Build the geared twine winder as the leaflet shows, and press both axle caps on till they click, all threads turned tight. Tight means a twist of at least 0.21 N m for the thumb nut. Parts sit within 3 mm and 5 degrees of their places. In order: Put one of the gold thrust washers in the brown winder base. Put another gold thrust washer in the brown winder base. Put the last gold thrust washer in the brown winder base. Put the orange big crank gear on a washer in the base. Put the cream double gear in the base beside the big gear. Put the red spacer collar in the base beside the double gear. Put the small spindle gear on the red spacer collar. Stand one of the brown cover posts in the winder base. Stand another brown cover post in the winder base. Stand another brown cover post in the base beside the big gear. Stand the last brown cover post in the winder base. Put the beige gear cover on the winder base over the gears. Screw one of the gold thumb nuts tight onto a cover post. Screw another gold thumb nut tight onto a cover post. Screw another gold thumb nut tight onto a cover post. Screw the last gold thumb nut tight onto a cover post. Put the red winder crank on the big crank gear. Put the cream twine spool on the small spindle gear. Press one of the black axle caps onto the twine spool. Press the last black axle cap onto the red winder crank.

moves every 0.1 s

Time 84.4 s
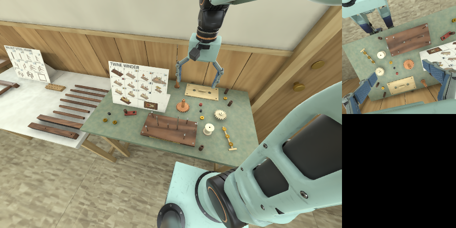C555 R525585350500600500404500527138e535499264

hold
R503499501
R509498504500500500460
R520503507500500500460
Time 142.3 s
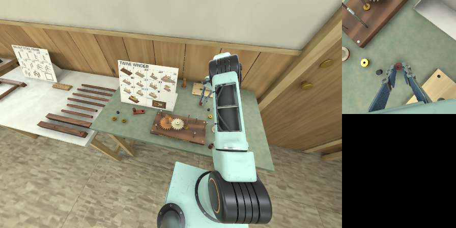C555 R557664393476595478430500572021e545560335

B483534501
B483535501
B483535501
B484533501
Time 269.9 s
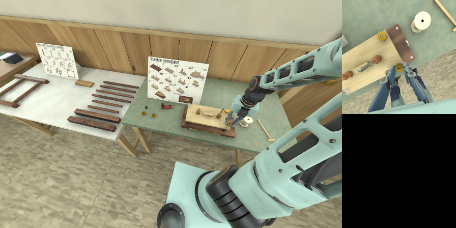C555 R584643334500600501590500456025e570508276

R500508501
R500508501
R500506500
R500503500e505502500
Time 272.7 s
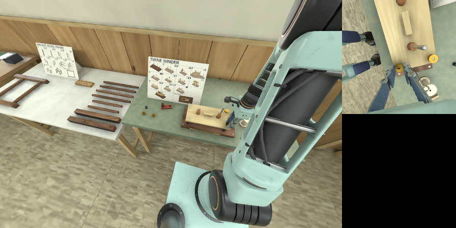C555 R584646334498600501532500595025e547509292

R500501500499556500500
R500501500499557500500e482505510
R500501500500557500500
R500501500499557500500
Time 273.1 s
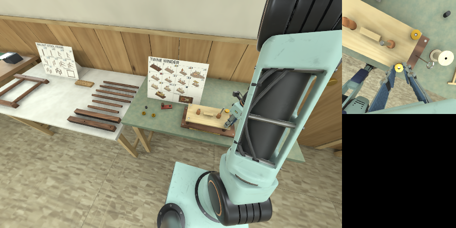C555 R584646334499600502593501537025e540511295

R500501500499557500500
R500501500499557500500
R501501500500557500500
R501501500500557499500
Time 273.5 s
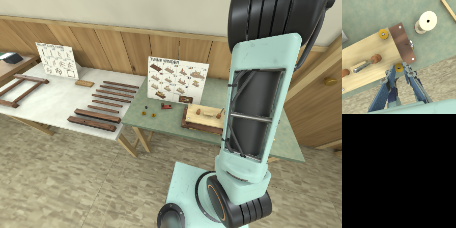C555 R584646334500600502588501452025e532514300

R501501500499558500500e472516517
R501501499499553500500e462527525
R501501500499532499500e469523520
hold
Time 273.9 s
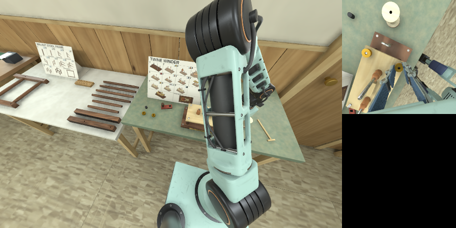C555 R584646334501600501544501410025e520522307

R501501500500502499500
hold
hold
R501501500500496500512
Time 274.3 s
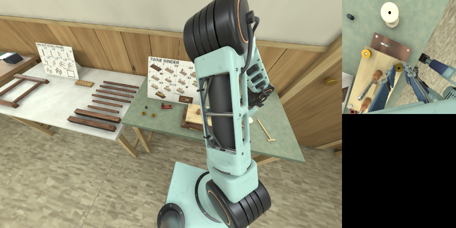C555 R584646334501600501544501410025e519522308

R501501500500490500500
R500501500500471500500
R499500500500452500500
R500499499500443500500
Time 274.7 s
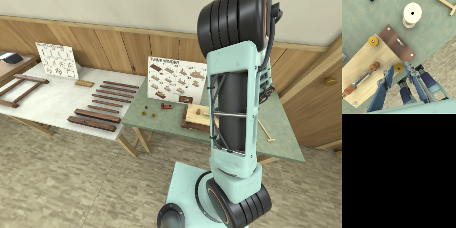C555 R584647334500600502583501444037e524519305

R500499500500441500500
R500500500500441500500
R500500500500441500500
R500500501500441500500
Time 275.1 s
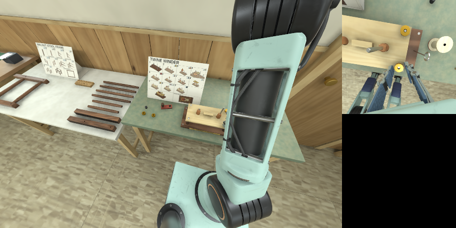C555 R584647334499600501596501530037e533513300

R500499501500443500500
R499500500500442500500
R500500499500442500500
R500500499500442501500
